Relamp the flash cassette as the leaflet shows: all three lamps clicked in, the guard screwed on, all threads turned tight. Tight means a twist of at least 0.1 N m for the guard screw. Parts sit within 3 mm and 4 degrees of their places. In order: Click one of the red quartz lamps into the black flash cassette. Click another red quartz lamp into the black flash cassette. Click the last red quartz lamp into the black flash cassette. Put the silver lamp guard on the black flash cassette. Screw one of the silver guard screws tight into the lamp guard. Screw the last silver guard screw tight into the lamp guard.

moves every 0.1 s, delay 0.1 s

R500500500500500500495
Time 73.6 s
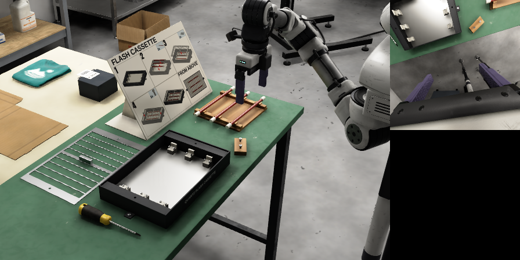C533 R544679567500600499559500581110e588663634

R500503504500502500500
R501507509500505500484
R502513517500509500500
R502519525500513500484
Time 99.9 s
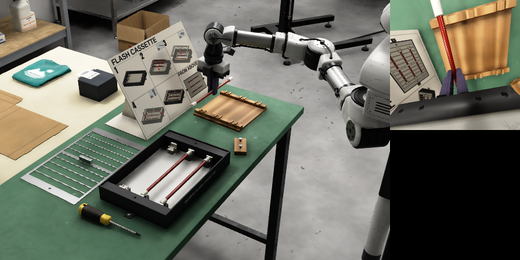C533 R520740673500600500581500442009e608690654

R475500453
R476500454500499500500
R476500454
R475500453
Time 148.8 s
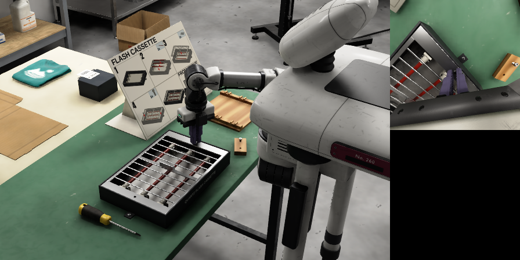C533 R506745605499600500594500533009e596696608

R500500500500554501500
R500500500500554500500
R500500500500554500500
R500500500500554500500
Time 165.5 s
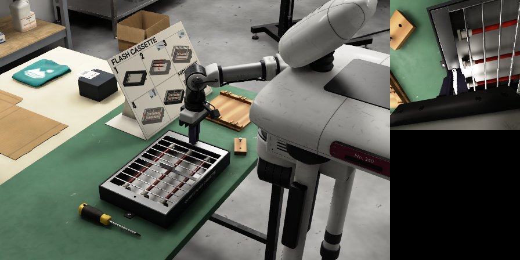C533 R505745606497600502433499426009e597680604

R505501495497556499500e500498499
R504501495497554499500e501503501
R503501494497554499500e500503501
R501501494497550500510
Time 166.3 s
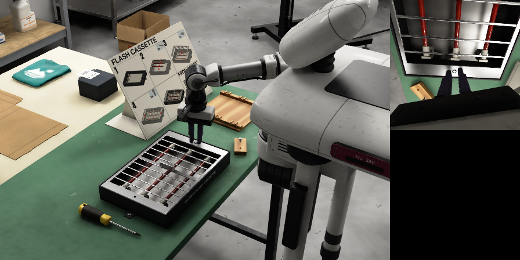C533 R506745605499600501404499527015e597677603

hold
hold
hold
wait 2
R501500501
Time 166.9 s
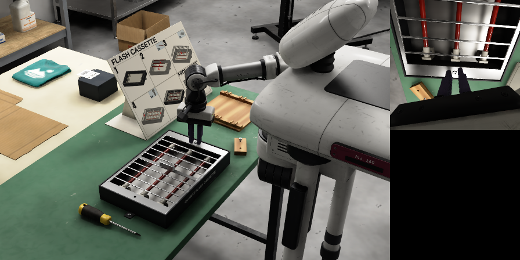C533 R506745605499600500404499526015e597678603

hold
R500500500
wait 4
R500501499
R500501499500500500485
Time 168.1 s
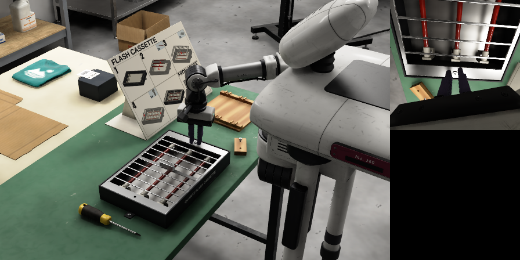C533 R506746605499600500404499526012e597678603

hold
R500500500500503500500e501504502
R500500500500518500500e501513505
R500500500500534500500
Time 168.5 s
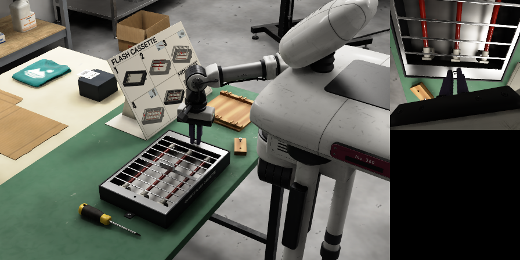C533 R506746605499600500405499531009e597680604

R500500500499542501500
R500500500500541501500e500488495
R500500500500526500500
hold
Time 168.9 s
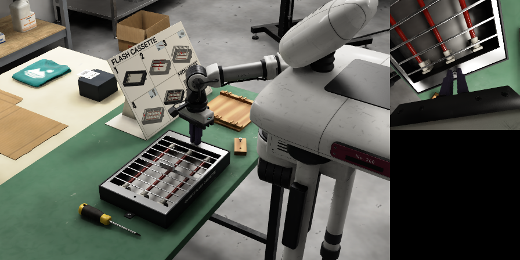C533 R506746605499600501437499577009e597677603

hold
hold
R500500500500500500510
R500500500500500500505
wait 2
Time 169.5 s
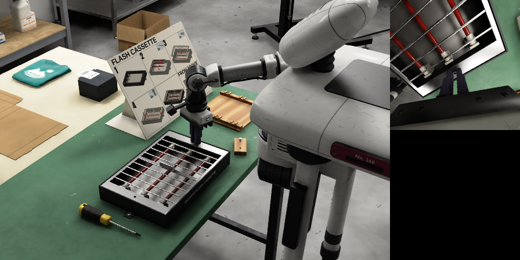C533 R506746605499600501439499579009e597677603

hold
hold
R500499500
R500496500
R500495500
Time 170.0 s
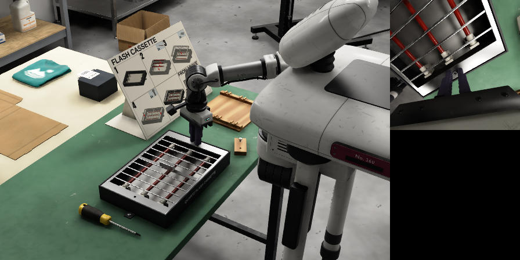C533 R506745605499600500439499579014e597676602

R500497500
R500499500500488500500
R500500500500467500500
R500500500500464500500
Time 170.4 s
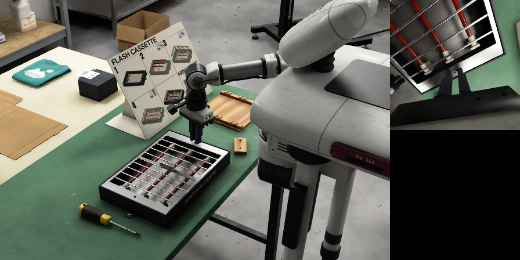C533 R506744605499600500429499570014e597677602

R499500500500480500500
hold
hold
R501501500500501500485
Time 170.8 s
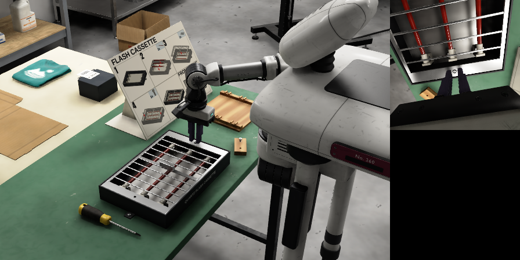C533 R506744605499600500413499549014e597680604

hold
R500500500
hold
hold
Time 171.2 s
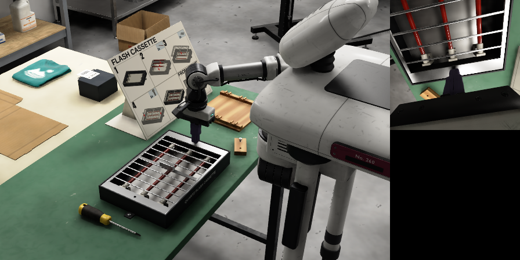C533 R506744605499600500413499549000e597680604

hold
R500501500
R500503500
R500506500
R500508500
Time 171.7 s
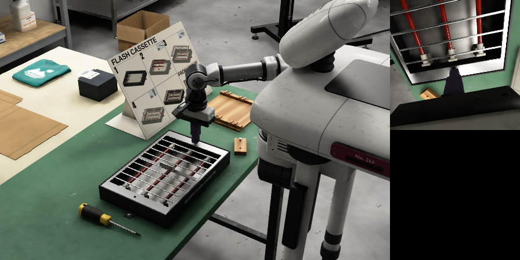C533 R506745605498600500413498549000e597680604

R500512500
R500516500
R500518500499509499500
R500519500499526499500e498502501
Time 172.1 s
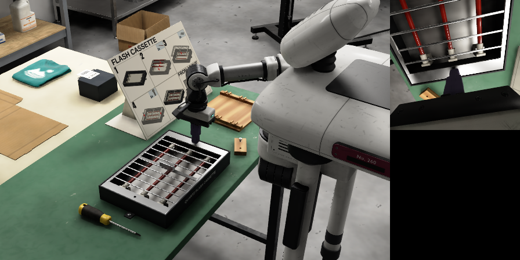C533 R506745605498600501416498554000e597680604

R500519500499539500500e498500500
R500519500498544500500
R500519500498535500500
R500519500499517499500
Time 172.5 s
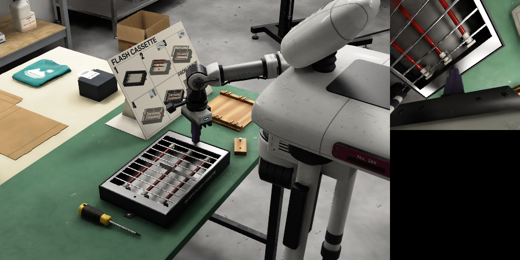C533 R506745605498600501452498588000e597677603

R499516499499505499500
R499512499
R499508499
R499504499
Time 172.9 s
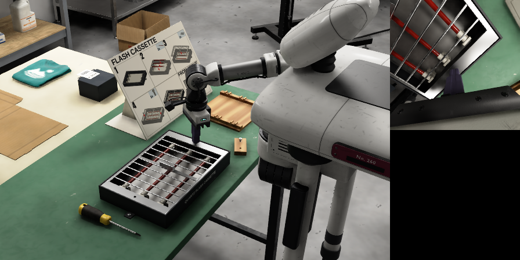C533 R506745605499600501460499592000e596675602

R499501499
R499498499
R499497499500500501520
hold
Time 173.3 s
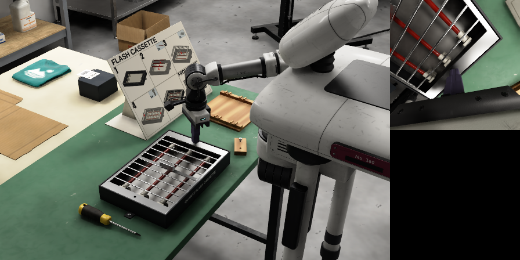C533 R506744605499600500460499592000e596675602

hold
hold
hold
hold
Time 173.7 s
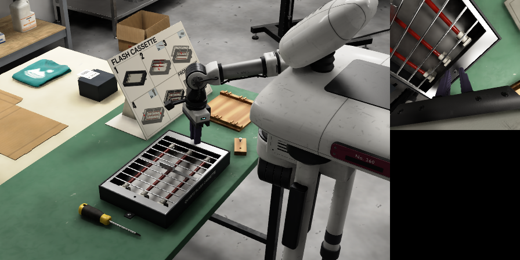C533 R506744605499600500460499592020e597675602

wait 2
R500497500
R500495500500496500500
R500496500500479500500
R500499500500460499500
R500500500500450499500
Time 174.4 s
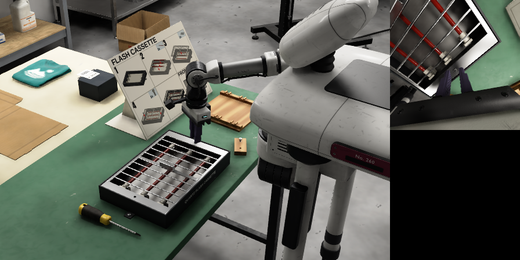C533 R506742605499600500441499581020e597677603

R500500500500448500500
R500500500500448500500e501521507
R500500500501449500500
R500501500501449500500
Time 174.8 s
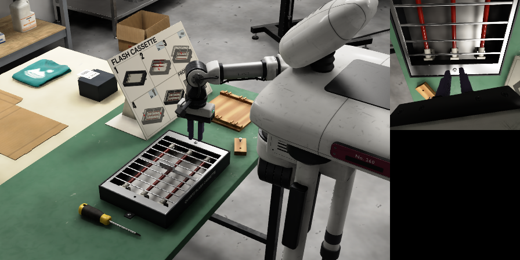C533 R506742605499600500401499517020e597685605

R500501500501448500500
R500500500500448500500
R500500500500449500500
R500500500501449500500
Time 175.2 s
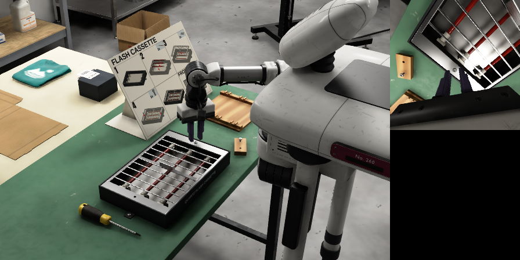C533 R506742605499600500418499443020e597692607

R500500500501448499500
R500501500500448499500
R500501500500449500500
R500500500500449500500e501501500
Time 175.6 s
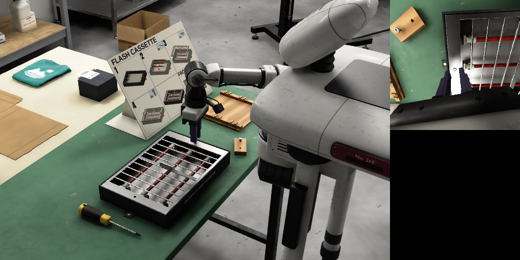C533 R506742605499600500482500402020e596697608

R500500500500449500500e502496499
R500500500501449500500
R500500500501448500500
R500500500500448500500e500495499
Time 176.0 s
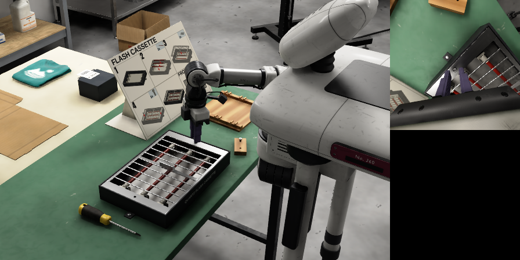C533 R506742605499600500547501412020e596697608

R500499500500452499500
R503494501500469499500
R505491502500486500500
R511493505500491500500
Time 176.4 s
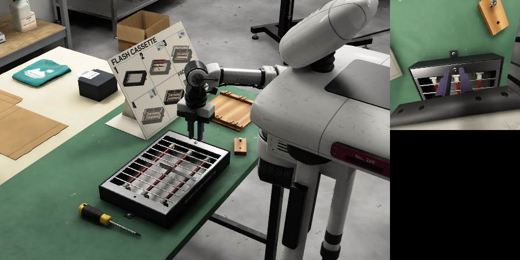C533 R506741605500600500591500458020e596696608

R517496507500488500503e519495491
R522499508500484500500e523495488
R524500509500483500500e524497487
R525500509500483500500e523501487
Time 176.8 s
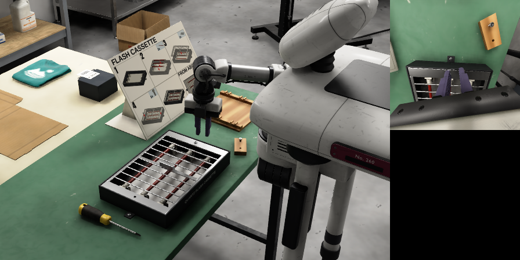C533 R515739608499600500598501479022e606695603

R525500509500482499500e523501487
R526500510500482499500e523494484
R528501511500483500500e523495482
R531502512500483500500e524504482
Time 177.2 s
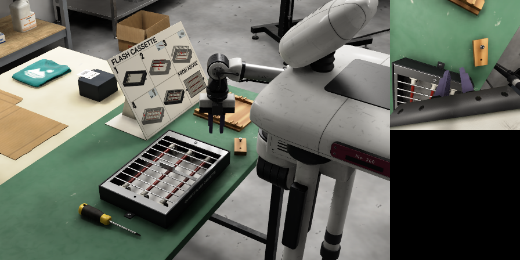C533 R526739612499600500600501506023e616694597

R532505513500483500500e522510483
R531514513500487499500
R528521511500491499500
R520518507500495500500
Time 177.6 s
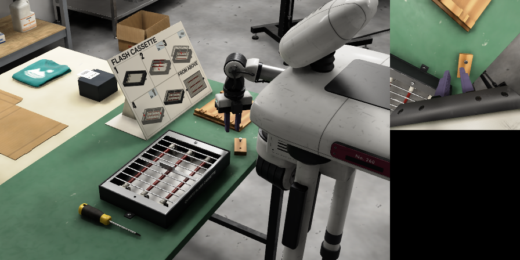C533 R539744618500600500596500527023e625700589

R512511504500497500500
R505506502
hold
R500500500
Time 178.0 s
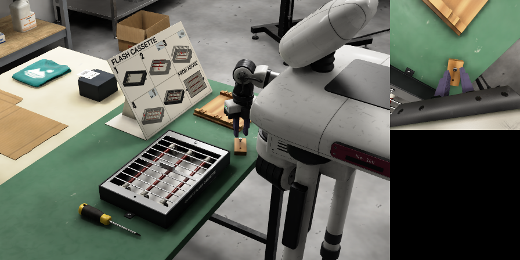C533 R544748619500600500595501531023e628702587

hold
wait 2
R500505500
R500509500
R500510500
